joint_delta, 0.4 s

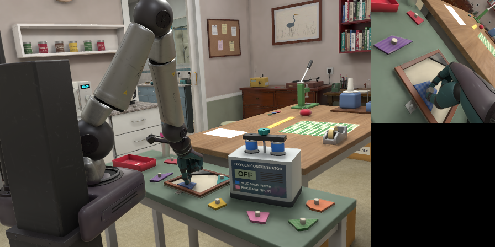R joints 58 33 32 136 -17 -15 -19, 405 -103 33, -1 1 -100, 100 4 0, 2, tips 15 34 124, 16 58 126, 7 44 67, -10 41 59, -21 41 54. Torso joints 654. Camera -578 -569 451, 89 41 -19, 41 -91 -8

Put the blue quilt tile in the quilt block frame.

R496506494501500493496498t501506499i501494498m500500500r500500500l501500500
